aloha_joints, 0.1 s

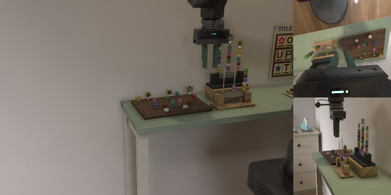R joints -29 18 91 0 71 31, 448 140 1002, 0 0 -100, 3 100 -1, 25. Torso joints 387. Camera -578 574 1262, 93 -19 -33, -21 -98 -1
[-0.505, 0.312, 1.595, -0.002, 1.239, 0.540, 0.23, 0.387]

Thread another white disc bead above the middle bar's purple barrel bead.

[-0.577, 0.378, 1.625, -0.004, 1.142, 0.639, 0.23, 0.387]
